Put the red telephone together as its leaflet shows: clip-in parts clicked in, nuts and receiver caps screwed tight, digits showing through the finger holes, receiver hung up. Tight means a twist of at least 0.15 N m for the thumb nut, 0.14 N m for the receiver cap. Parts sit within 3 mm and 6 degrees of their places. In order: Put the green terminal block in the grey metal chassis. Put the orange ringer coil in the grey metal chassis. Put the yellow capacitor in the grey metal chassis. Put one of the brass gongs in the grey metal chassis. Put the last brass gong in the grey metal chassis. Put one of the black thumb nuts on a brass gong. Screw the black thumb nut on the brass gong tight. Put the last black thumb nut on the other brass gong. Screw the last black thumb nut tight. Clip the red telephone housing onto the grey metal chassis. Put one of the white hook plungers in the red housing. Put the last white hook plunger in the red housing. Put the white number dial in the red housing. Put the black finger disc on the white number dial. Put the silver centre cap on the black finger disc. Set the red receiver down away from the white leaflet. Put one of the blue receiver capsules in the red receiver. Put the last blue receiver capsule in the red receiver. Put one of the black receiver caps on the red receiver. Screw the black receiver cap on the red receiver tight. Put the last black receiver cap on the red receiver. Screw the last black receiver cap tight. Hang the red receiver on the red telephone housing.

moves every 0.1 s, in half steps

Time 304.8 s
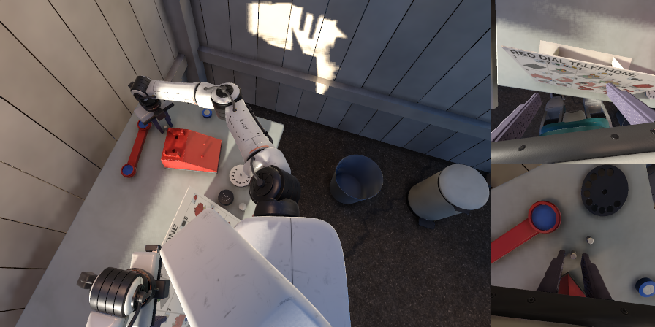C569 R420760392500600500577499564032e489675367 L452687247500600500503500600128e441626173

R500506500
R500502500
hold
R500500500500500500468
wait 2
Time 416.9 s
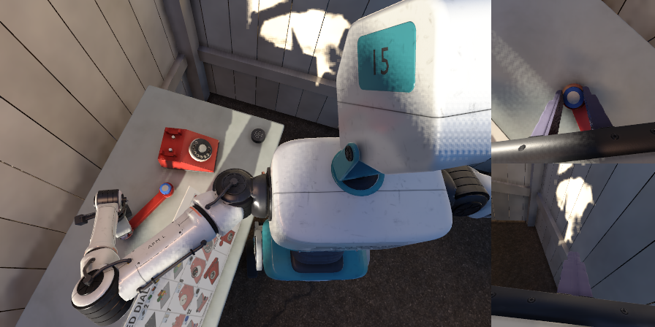C569 R666736413454549574575475562000e688683291 L392754289475596484445500584038e436645245

hold
L500500500
hold
L500500500500500500516
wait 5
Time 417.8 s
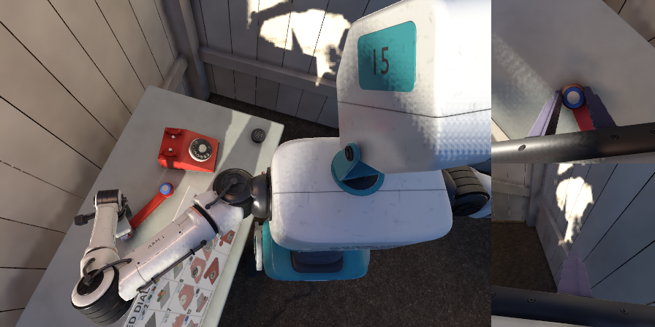C569 R666736413454549574575475562000e688683291 L392754289475596484445500584054e436645245

hold
hold
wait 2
L498492500
L496484497
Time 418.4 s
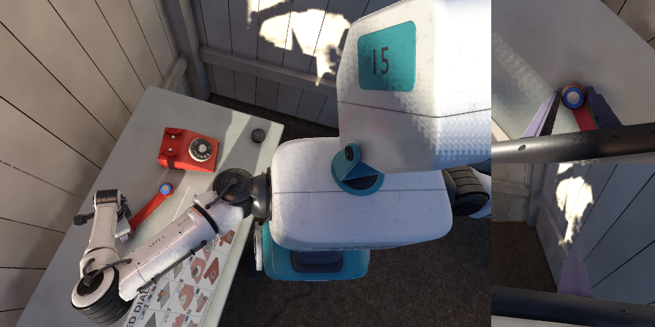C569 R666736413454549574575475562000e688683291 L392753289475596484445500584054e436645245

L496480497
L496482497
L496490497
hold
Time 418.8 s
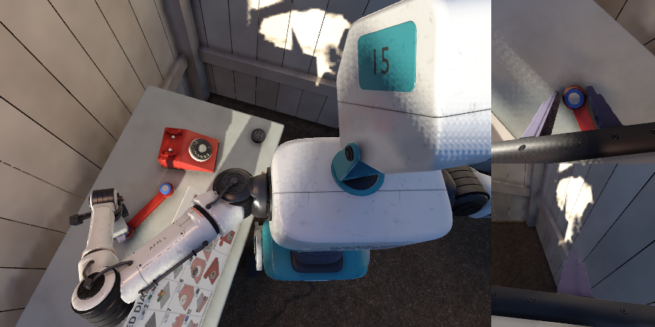C569 R666736413454549574575475562000e688683291 L391750288475596484445500584054e437643244

hold
L500500500500500500460
L500500500500500500460
L500500500500500500460
hold
L500500500500500500460
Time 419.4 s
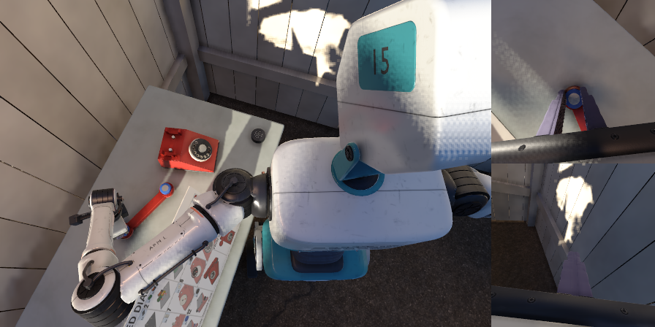C569 R666736413454549574575475562000e688683291 L391750288475596484445500584018e437643244

L500500500500500500472
hold
hold
hold
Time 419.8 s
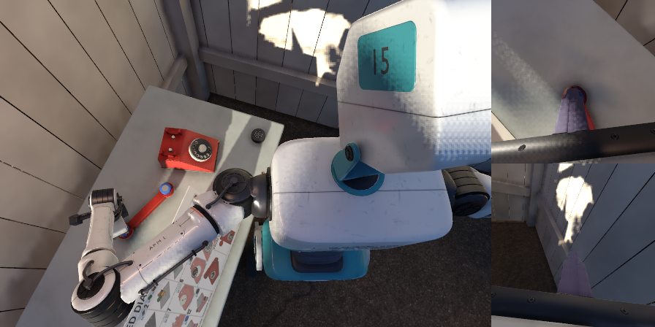C569 R666736413454549574575475562000e688683291 L391750288475596484445500584000e437643244

hold
hold
L500506500
L500510500
L500512502
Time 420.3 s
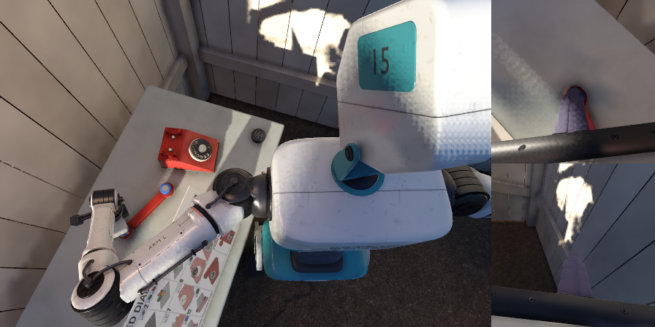C569 R666736413454549574575475562000e688683291 L391751288475596484445500584000e437644244

L500512500
hold
hold
hold
L500516498
